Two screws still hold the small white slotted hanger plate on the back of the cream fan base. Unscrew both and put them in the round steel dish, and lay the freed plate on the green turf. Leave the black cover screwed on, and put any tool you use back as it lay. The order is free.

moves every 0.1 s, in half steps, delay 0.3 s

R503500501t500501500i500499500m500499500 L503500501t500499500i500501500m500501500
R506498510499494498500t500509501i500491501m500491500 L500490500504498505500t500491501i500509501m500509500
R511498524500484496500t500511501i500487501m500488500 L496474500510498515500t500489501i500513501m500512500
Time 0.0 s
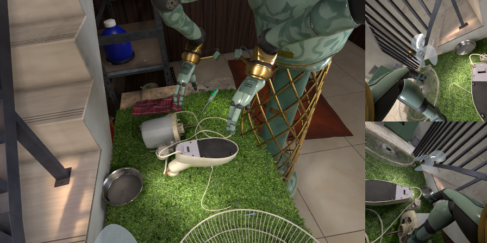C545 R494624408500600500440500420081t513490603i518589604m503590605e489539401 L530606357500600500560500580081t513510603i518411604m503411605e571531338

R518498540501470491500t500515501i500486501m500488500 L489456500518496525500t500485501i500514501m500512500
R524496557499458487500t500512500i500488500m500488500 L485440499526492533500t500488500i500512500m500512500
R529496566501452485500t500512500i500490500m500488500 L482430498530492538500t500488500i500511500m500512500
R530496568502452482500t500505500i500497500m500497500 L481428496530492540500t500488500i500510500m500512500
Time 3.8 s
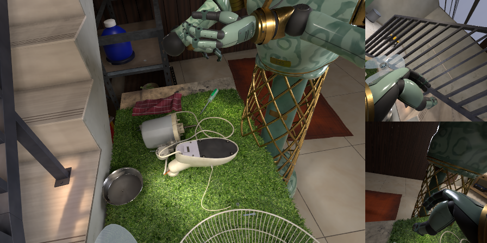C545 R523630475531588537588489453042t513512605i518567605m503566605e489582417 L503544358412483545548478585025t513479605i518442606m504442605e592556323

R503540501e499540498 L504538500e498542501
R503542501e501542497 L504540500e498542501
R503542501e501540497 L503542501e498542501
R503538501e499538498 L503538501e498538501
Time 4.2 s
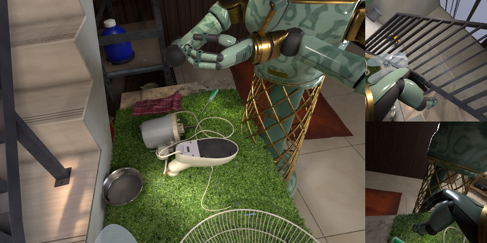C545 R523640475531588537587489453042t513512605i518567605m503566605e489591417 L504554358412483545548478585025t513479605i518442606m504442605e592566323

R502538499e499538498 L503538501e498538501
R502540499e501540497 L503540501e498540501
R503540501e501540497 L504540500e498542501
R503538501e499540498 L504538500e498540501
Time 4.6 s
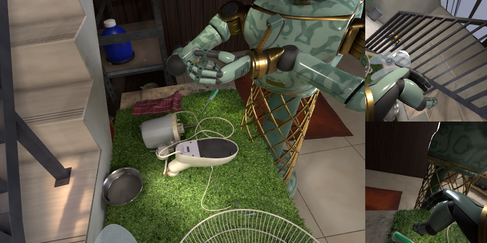C545 R523649475531588537587489453042t513512605i518567605m503566605e489600417 L503563358412483545548478585025t513479605i518442606m504442605e592575323

R503542501e499542498 L503540501e498542501
R502542499e501542497 L503542501e498544501
R502540499e501540497 L503540501e500542500
R503538501e499538498 L504538499e500538500
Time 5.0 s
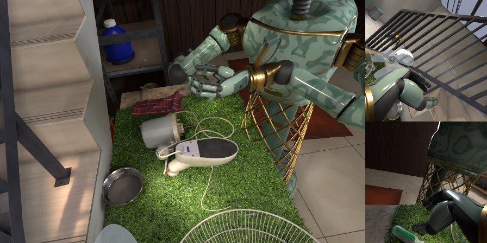C545 R523658475531588537588489453042t513512605i518567605m503566605e489609417 L504572358412483545548478585025t513479605i518442606m504442605e592584323

R503534501e499538498 L504532499e498536501
R502524499e499532496 L503524501e498528501
R502512499e499518496 L503512501
L503504501
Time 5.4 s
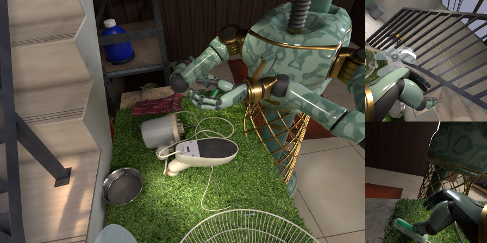C545 R523667475531588537588489453042t513512605i518567605m503566605e489618417 L504581358412483545548478585025t513479605i518442606m504442605e592593323

hold
hold
hold
R501514502
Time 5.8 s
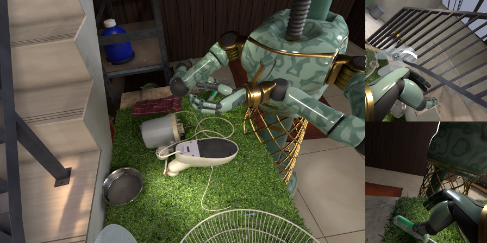C545 R523668475531588537587489453042t513512605i518567605m503566605e488621417 L504582358412483545548478585025t513479605i518442606m504442605e592594323

R501530502
R501542504501500502500
R500546504501498502500
R499540503
R500530500
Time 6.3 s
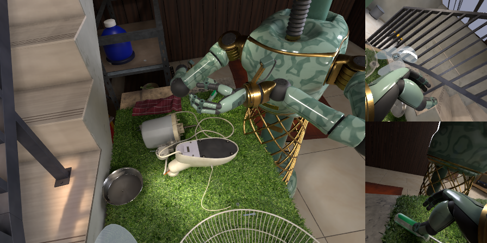C545 R523672475531588537587489453042t513512605i518567605m503566605e490623418 L504582358412483545548478585025t513479605i518442606m504442605e592595323

R502520499
R503512501
hold
hold
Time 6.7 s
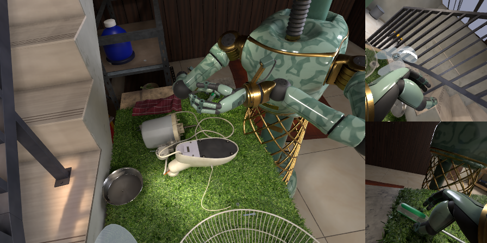C545 R523680476530588537588490453042t513512605i518567605m503566605e491626419 L504582358412483545548478585025t513479605i518442606m504442605e592595323

hold
Rt500507500i500495500m500495500
hold
Ri500495500
Rt500505500i500495500m500495500
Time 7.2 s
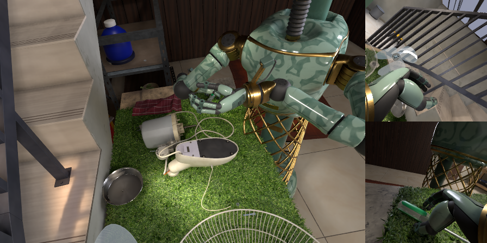C545 R523681476530588537588490453041t513513605i518566605m503566605e491626420 L504582358412483545548478585025t513479605i518442606m504442605e592595323

Rt500504500i500495500m500496500
Rt500504500i500495500m500496500
Rt500505500i500495500m500495500
Rt500505500i500495500
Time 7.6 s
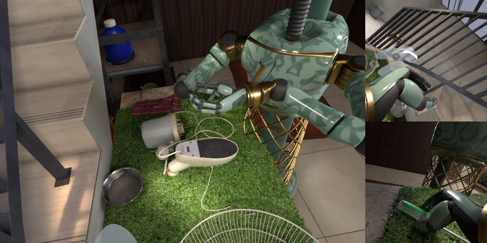C545 R523681476530588537588490453027t513520605i518559605m504559605e491626420 L504582358412483545548478585025t513479605i518442606m504442605e592595323

Rt500500499i500495500m500501500
Rt500499500i500495500m500501500
Rt500507498i500497499m500498499
Rt501516496i500494497m500495498
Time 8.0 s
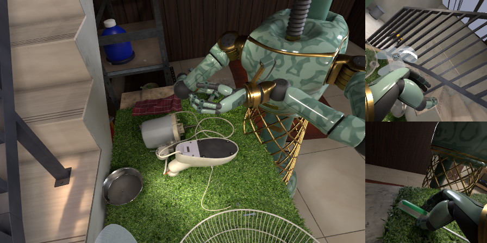C545 R523681476530588537588490453021t513522605i518554606m503557605e491626420 L504582358412483545548478585025t513479605i518442606m504442605e592595323

Rt502523493i499489496m500492498
Rt502522493i499488496
R502502499t502520493i499488496
Rm500492497
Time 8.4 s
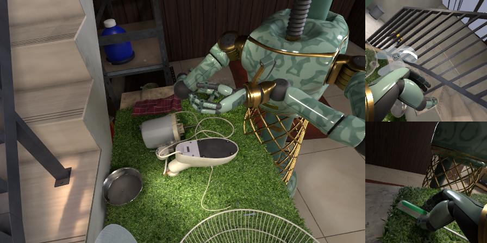C545 R523681476530588537588490453018t513524604i518553605m503556605e491626420 L503582358412483545548478585025t513479605i518442606m504442605e592595323

Rt501519493
hold
hold
hold
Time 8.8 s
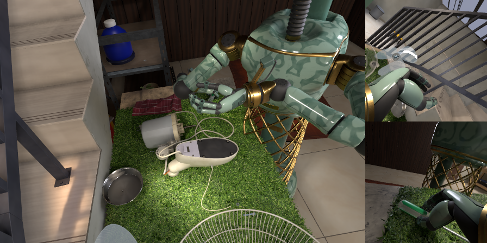C545 R523681476530588537588490454017t513525604i517553605m503556605e491626420 L504582358412483545548478585025t513479605i518442606m504442605e592595323

R503494501
R502484499
R502470495500506500500
R501460487502512499500t500512496m501493498
R497450469504524499500t500504499i500498499m501498500
R495442453506538498500t501504499i500496499
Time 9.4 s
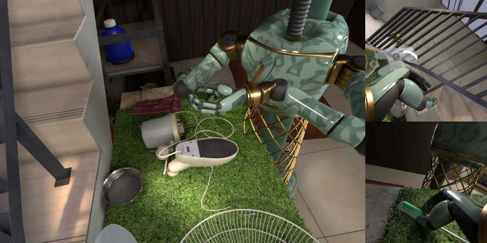C545 R523679476530588537588490453004t514534602i517547603m503553604e490624419 L503582358412483545548478585025t513479605i518442606m504442605e592595323

R496442444506546498500t500492504i501504503m500502503
R498464462503532497500t499495504i501502503m499499503
Rt499497503i500500502m499498502
Rt500502501i500496500m500495500
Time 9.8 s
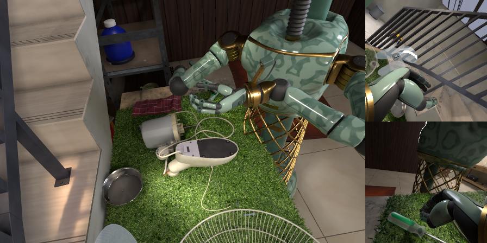C545 R522667468538586532575491435000t513538601i517546603m504549603e487616416 L503582358412483545548478585025t513479605i518442606m504442605e592595323

Rt500501501i500496500m500498500
R503502503499498503500t500488500i500510500m500510500
R503506507497496503500t500480500i500516500m500518500
R505514513495492504500i500516500
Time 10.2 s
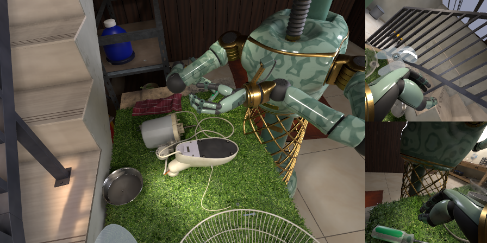C545 R522664464543586529569491428000t513534604i518546606m503546606e486616416 L503582358412483545548478585025t513479605i518442606m504442605e592595323

R507518519494488507500i500512500m500511500
R508520521494488507500
R506520521494488507500t500498500
R505520519492488507500
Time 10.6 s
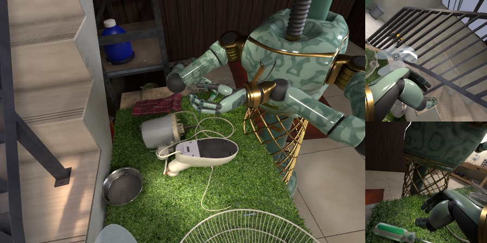C545 R522666466539587529572490431032t513517605i518560606m503562606e486617418 L504582358412483545548478585025t513479605i518442606m504442605e592595323

R505520519492488507500
R507520519493490505500
R506520517495492504500
R505520513496492506500
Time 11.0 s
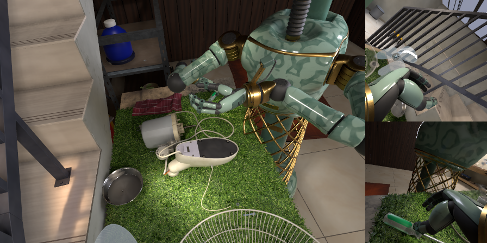C545 R523671471532591527578491439038t513514605i518565606m503565606e486619422 L504582358412483545548478585025t513479605i518442606m504442605e592595323

R504520511496492506500
R504520509497494503500
R505518507498496501500
R504518505
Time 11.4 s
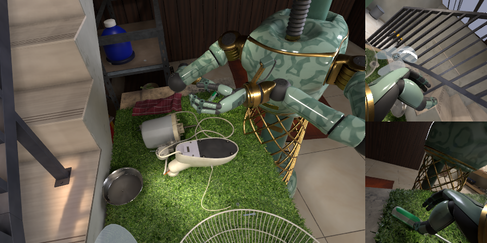C545 R524676474527593525583491444039t513514605i518565606m503565606e487621425 L504582358412483545548478585025t513479605i518442606m504442605e592595323

R503518501
R500516500
R500512500
R503506501
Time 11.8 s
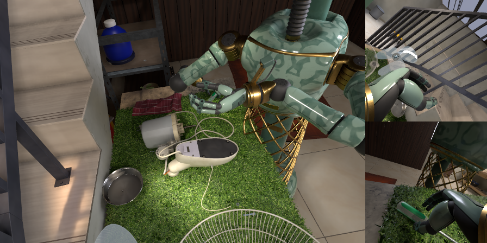C545 R524680475526593525584491447039t513514605i518565606m503565606e488623426 L504582358412483545548478585025t513479605i518442606m504442605e592595323

hold
R502500499
hold
hold
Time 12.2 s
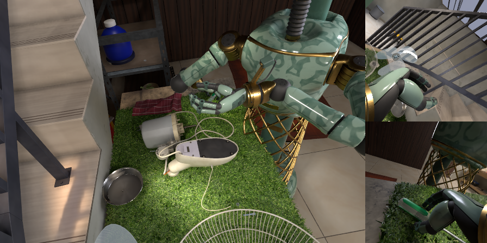C545 R524682475525593525584491447039t513514605i518565606m503565606e488624426 L504582358412483545548478585025t513479605i518442606m504442605e592595323

hold
R503502501
R503504501
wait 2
Rt500505500i500494500m500495500
Rt500506500i500493500m500494500
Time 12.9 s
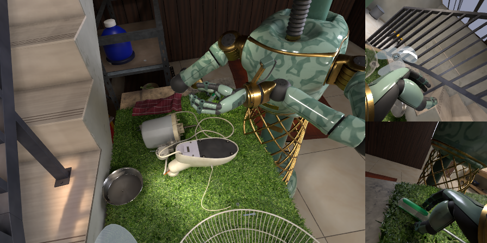C545 R524682475525593525584492447039t513514605i518565606m503565606e488624426 L504582358412483545548478585025t513479605i518442606m504442605e592595323

Rm500494500
Rt500506500i500493500m500494500
Ri500493500m500494500
R504504499t500507499i500493499m500494499
Rt500507499i500492499m500494499
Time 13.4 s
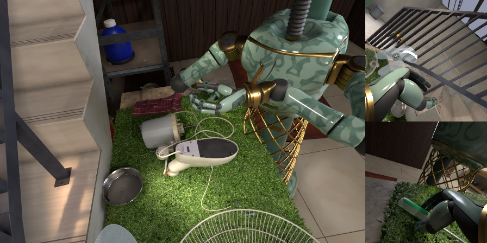C545 R524682476525594525584492447031t513515605i518558606m503559606e488623426 L503582358412483545548478585025t513479605i518442606m504442605e591595323

Rt500502499i500497499m500494499
hold
Rm500495500
Rt500501500m500495500
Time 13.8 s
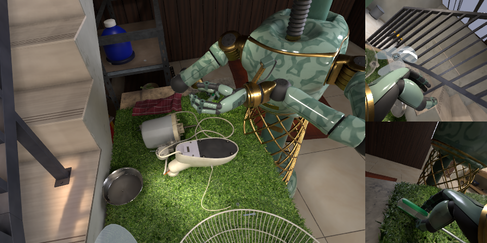C545 R524682475525593525584491447022t513519605i518552606m503554605e488624427 L504582358412483545548478585025t513479605i518442606m504442605e591595323

Rt500501500i500499500m500495500
Rm500496500
Rt500509499i499495499m500497499
Rt501516496i499490496m500495497
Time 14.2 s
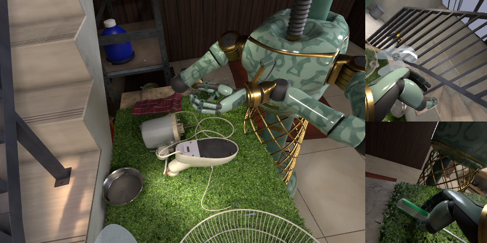C545 R524682475526593525584491447021t513518604i518552605m503552606e488624427 L504582358412483545548478585025t513479605i518442606m504442605e591595323

Rt502522494i499486495m500492496
Rt502520494
Rt502520494i499486495m501491497
hold
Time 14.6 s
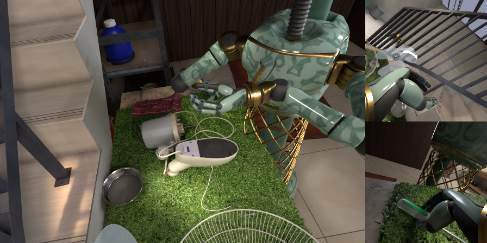C545 R524682475526593524584491447018t513521604i518551605m503552605e488624427 L504582358412483545548478585025t513479605i518442606m504442605e591595323

hold
hold
R501496502
R501488502
R501474497501502502500t501517496i500488496m500493497
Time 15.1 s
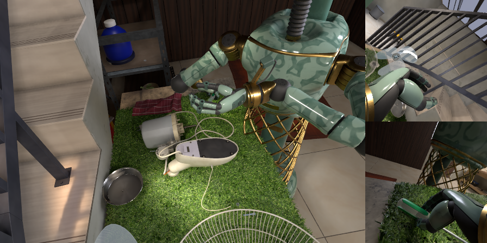C545 R524682475526593525584491447017t513521604i517551605m504551605e488624427 L504582358412483545548478585025t513479605i518442606m504442605e591595323

R501462491500506500500t501514496i500490496m500494497
R498452479502516499500
R493442466503528497500t501515496i499489496
R488434451503540497500t502518495
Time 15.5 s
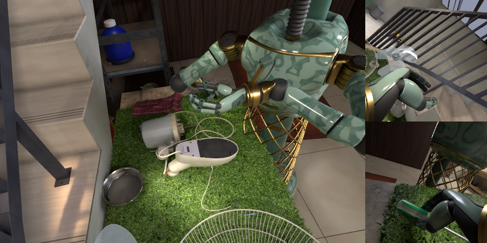C545 R524678475525594524583491446017t513521604i518551605m504550606e487621425 L503582359412483545548478585025t513479605i518442606m504442605e592595323

R485430439503550497500t502520494i499487495m500494497
R486428435504554494500t502521494m500493497
R485426433504556494500e485436484
R484424431504556494500e486416491
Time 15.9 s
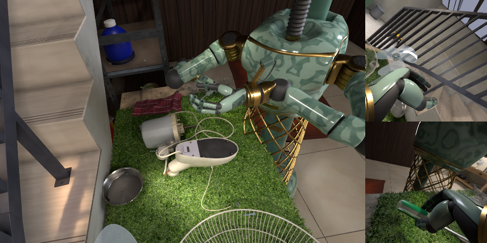C545 R521665466532593519568492427017t513521604i518550605m504550605e483612422 L504582358412483545548478585025t513479605i518442606m504442605e592595323

R484426431503556492500e491408488
R484430429499556487500e501414485
R480434426497554482500e509416486
R477438423494550474500e517416483
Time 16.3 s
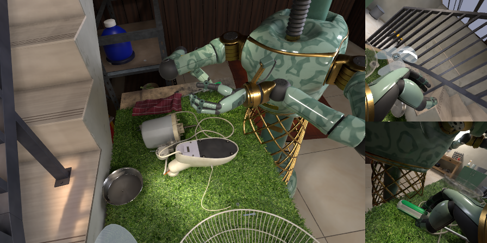C545 R518648450542591507532493405017t513521604i518550605m504550605e481595419 L503582358412483545548478585025t513479605i518442606m504442605e592595323

R475444424490546469500e521424488
R473450425487544466500e521434494
R473454423485542465500e523438500
R474456422484542463500e526440505
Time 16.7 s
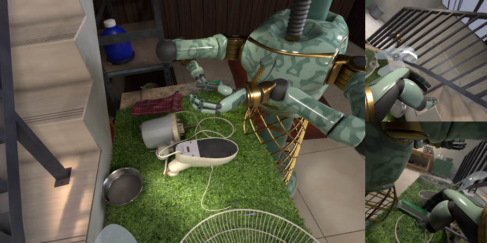C545 R513633433554583486491489401017t513521604i518550605m504550605e484577415 L504582358412483545548478585025t513479605i518442606m504442605e592595323

R476456421484540463500e529444508
R481460417483538461500e530448510
R485466411480534458500e525456516
R491472405479526457500e518466525
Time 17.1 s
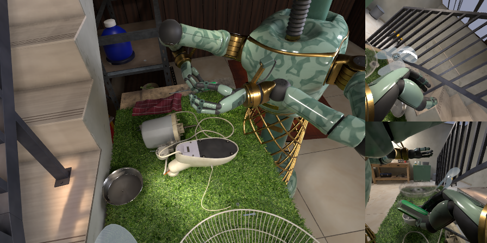C545 R507623415565564459458486411017t513521604i518550605m504550605e490564416 L503582358412483545548478585025t513479605i518442606m504442605e592595323

R501478401477520455500e505480530
R506484399476516454500e491506514
R510488398474512454500
R514490396474510454500
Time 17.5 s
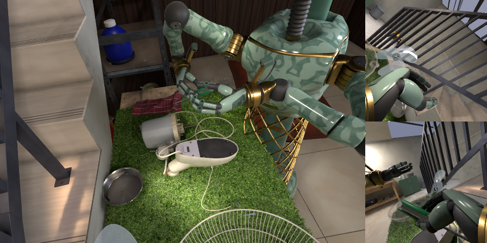C545 R504615394570534437436491424017t513521604i518550605m504550605e494556421 L504582358412483545548478585025t513479605i518442606m504442605e591594323

R515492400475510456500
R512494418479508463500
R508494441486506473500
R506496470492504486500
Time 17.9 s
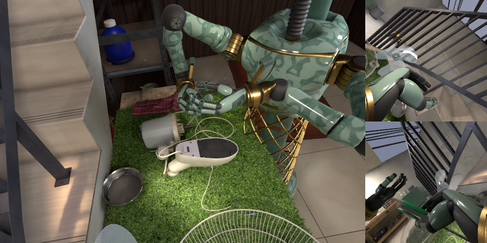C545 R506611371570495428428501430017t513521604i518550605m504550605e489564418 L503582358412483545548478585025t513479605i518442606m504442605e591594323

hold
R502500499t502517495i499488496m500494498
Rt502514496i500490496m500495498
hold
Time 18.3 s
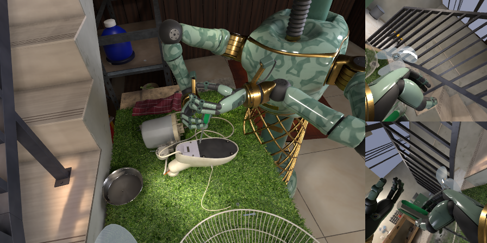C545 R507609361565477427427507432017t513521604i518550605m504550605e487569415 L504582358412483545548478585025t513479605i518442606m504442605e591594323

hold
Ri499491497 L504508509496500500500
L503516518491498499500
L497530520491498499500
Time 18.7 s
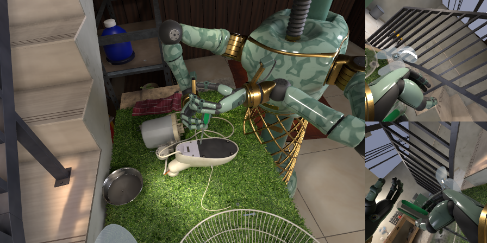C545 R507609361565477427427507432017t513521604i519550605m504550606e487569415 L504582358412483545548478585025t513479605i518442606m504442605e591594323

L490544519
L489546517
L491540514
L492530512
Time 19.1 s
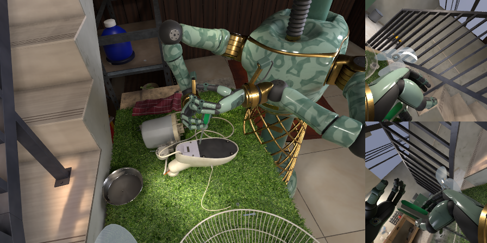C545 R507609361565477427427507432017t513521604i518551605m504550605e487569415 L503588362412486545547483587025t513479605i518442606m504442605e588598325

L491520510
L492512507
L495506504
L499502503
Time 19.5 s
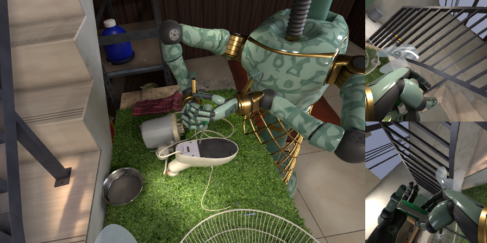C545 R507609360565477427427507432017t513521604i518551605m504550605e487569415 L500596365412486545547483587025t513479605i518442606m504442605e585603327

hold
L503500501
hold
hold
